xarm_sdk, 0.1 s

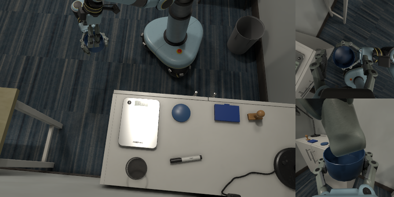R 692 126 122, 26 96 -4, 97 -26 1, 78. L 693 94 192, 33 -13 -94, -32 -95 2, 94. Camera 846 656 927, -21 -25 -95, -76 64 0
right.set_servo_cartesian([692.1, 126.2, 122.3, 170.1, -87.6, 84.8])
right.set_gripper_position(638)
left.set_servo_cartesian([693.0, 93.6, 192.0, 178.9, -20.5, -18.1])
left.set_gripper_position(765)

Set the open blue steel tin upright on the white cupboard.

right.set_servo_cartesian([692.2, 126.1, 122.3, 170.2, -87.5, 84.8])
right.set_gripper_position(557)
left.set_servo_cartesian([693.2, 94.6, 188.8, 179.1, -20.7, -18.2])
